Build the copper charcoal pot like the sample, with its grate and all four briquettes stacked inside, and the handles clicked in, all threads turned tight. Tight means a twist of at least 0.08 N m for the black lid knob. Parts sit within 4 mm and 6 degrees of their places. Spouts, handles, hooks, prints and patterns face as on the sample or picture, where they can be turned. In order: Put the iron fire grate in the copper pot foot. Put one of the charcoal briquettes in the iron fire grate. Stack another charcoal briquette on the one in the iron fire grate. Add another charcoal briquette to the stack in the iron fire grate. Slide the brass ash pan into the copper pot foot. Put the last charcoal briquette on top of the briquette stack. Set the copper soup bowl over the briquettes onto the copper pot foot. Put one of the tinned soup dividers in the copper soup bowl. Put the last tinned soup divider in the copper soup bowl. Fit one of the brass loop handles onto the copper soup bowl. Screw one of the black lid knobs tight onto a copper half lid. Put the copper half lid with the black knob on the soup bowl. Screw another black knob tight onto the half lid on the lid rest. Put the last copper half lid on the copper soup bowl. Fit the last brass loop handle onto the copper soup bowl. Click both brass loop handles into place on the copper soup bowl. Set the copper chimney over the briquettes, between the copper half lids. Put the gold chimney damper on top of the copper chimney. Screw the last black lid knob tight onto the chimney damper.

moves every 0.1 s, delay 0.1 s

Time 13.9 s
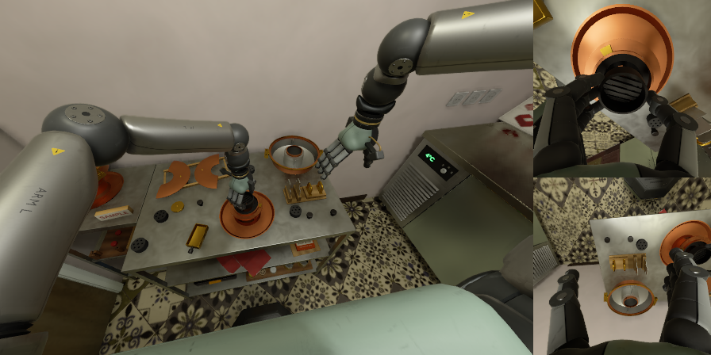C548 R562596346500600499402500482126t500425645i523574647m500574647r477574647e612502295 L480649354500600500556500583065t500543645i523467646m500461647r477467646e430544309 E490548

L498504499
L499505498
L499505499500500499500
L499504499
L499503499
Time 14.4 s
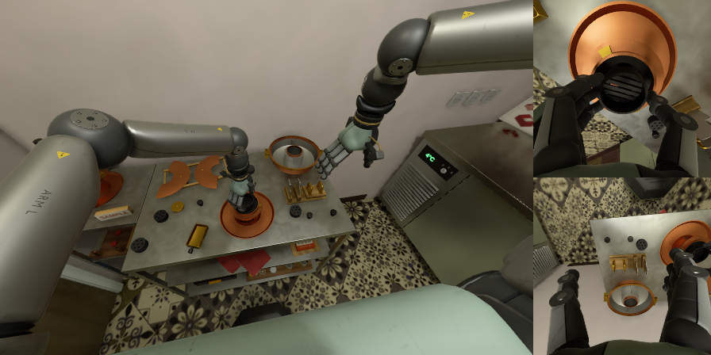C548 R562596346500600499402500482126t500425645i523574647m500574647r477574647e612502295 L479653354502600499556500583065t500543645i523467646m500461647r477467646e430546309 E490548

L499503499
L499504499
L499504498
L499504498
L499504498
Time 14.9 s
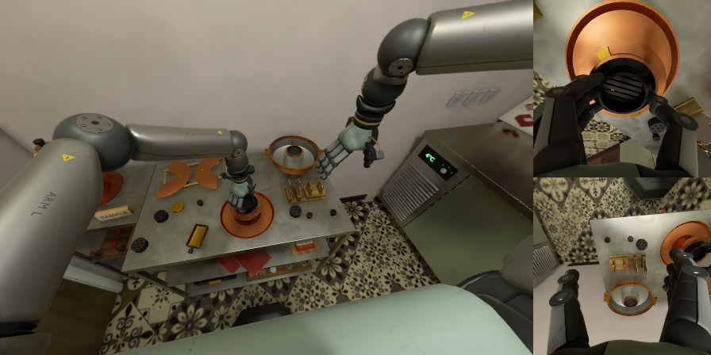C548 R562596346500600499402500482126t500425645i523574647m500574647r477574647e612502295 L479655354502600499556499583065t500543645i523467646m500461647r477467646e430548309 E490548

L499504499
L499503499
L499503499
L499503498
L499498499
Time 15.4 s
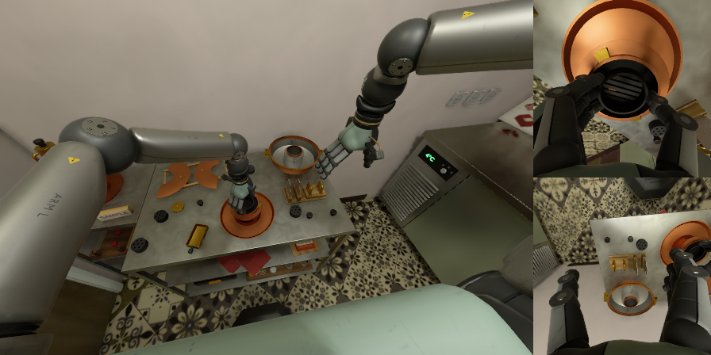C548 R562596346500600499402500482126t500425645i523574647m500574647r477574647e612502295 L479658354502600499556499583065t500543645i523467646m500461647r477467646e431550309 E490548

L499498498
hold
hold
hold
hold
Li500504500m500511499
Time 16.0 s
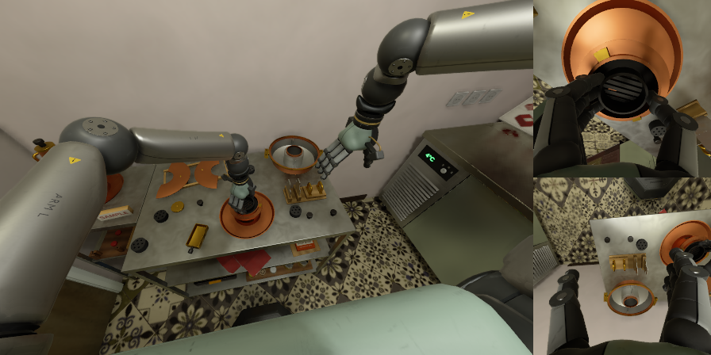C548 R561596346500600499402500482126t500425645i523574647m500574647r477574647e612502295 L479658354502600499556500583065t500543645i523467646m500461647r477467646e431550309 E490548

L499499499t500494500i500502500m500505500r500502500
Lt500501500i500500499m500500501r500499500
Li500499500m500499500
Lt500501500r500499500
Lt500502500i500498500m500499500r500499500
Lt500503500i500497500m500498500r500498500
Lt500505500i500495500m500496500r500496500
Lt500506500i500494500m500495500r500495500
Lt500507500i500494500r500495500
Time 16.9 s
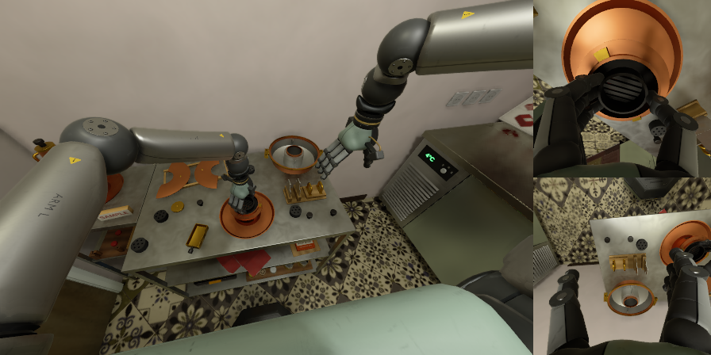C548 R561596346500600499402500482126t500425645i523574647m500574647r477574647e612502295 L479658354502600499556500583067t500543645i523466646m500459647r477465646e431550309 E490548

Lt500508500i500493501m500494500r500495500
Lt500509500i500493501r500494500
Lt500510499i500492500m500493499
Lt500511499r500494500
Lt500512499i500491500m500493499r500493500
Lt500513499m500492499
Li500490500
Lt500514499m500491500r500492500
Lt500515499
Lt500516499i500489501
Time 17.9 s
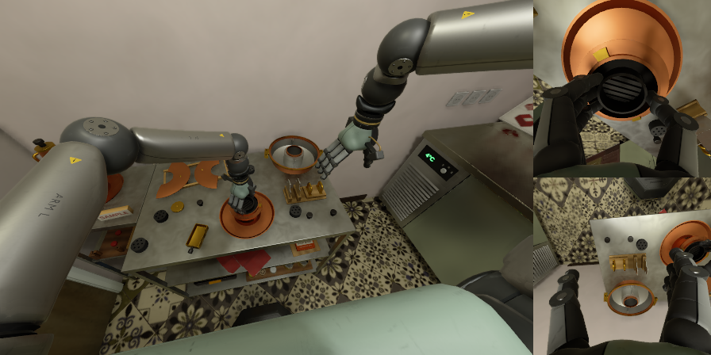C548 R561596346500600499402500482126t500425645i523574647m500574647r477574647e612502295 L479658354502600499556500583067t500543645i523465646m500458646r477464646e431550309 E490548

Lt500517499i500489501m500491500r500492500
Lt500518499i500488501m500490500r500491501
Lt500519499
Lt500520498i500487501
Lt500521498m500489500
Lt500522498r500490501
Lt500523498i500486501
Lt500524497m500488500
